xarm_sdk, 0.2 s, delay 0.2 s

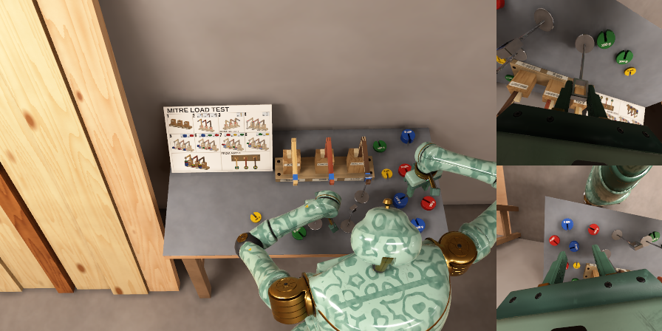R 330 -303 311, -6 -1 -100, -14 99 0, 48. L 417 14 205, 42 -4 -91, 10 99 0, 27. Base. Camera -320 385 1961, 48 -9 -87, -26 -96 -5
right.set_servo_cartesian([330.2, -303.1, 311.5, -179.9, -3.7, -171.7])
right.set_gripper_position(370)
left.set_servo_cartesian([416.8, 13.6, 205.1, 179.8, 24.7, 174.1])
left.set_gripper_position(208)
base.move(0.0, 0.0, 0.0)

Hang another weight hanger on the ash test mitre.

right.set_servo_cartesian([330.2, -302.7, 311.6, -179.9, -3.7, -171.7])
left.set_servo_cartesian([467.6, 75.3, 232.3, 179.7, 24.7, 165.2])
left.set_gripper_position(169)
